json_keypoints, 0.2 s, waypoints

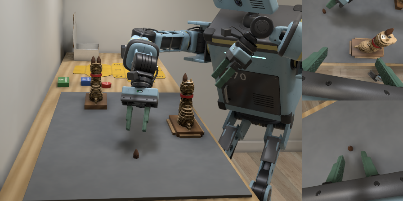R 762 -105 89, 55 27 -79, 44 -90 0, 38. L 527 43 218, 28 -50 -82, -86 -50 1, 110. Base. Camera 1667 524 515, -80 -52 -30, -55 83 4
{"right": {"points": [696.5, -137.6, 183.6, 749.4, -78.9, 88.7, 775.0, -131.0, 88.5]}, "left": {"points": [492.6, 102.6, 316.7, 470.4, 10.0, 218.9, 582.8, 75.3, 218.0]}, "base": [0.0, 0.0, 0.000]}

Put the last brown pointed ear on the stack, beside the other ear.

{"right": {"points": [712.7, -125.8, 160.6, 768.4, -61.6, 71.1, 796.6, -112.3, 71.0]}, "left": {"points": [493.6, 108.4, 317.6, 471.8, 16.1, 219.4, 584.0, 81.7, 218.9]}, "base": [0.1, 0.1, 0.000]}
